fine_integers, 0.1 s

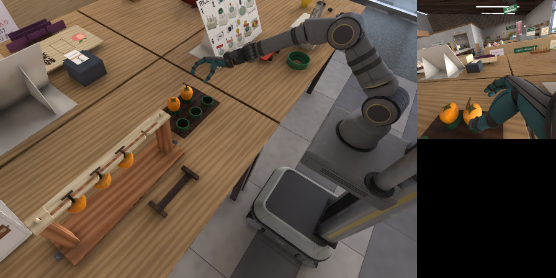R 665 162 117, 14 81 -56, 99 -16 1, 60, tips 13 3 105, 18 76 106, 3 76 105. Base. Camera 218 767 757, 30 -49 -82, -80 -60 6
66476,16209,11692,-17879,-15237,-9564,5988,1269,328,10487,1756,7577,10574,338,7574,10529,0,0,0

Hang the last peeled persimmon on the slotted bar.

68934,17182,9834,-16785,-16230,-8738,6018,1279,244,10485,1749,7658,10571,336,7506,10531,1,-8,-1
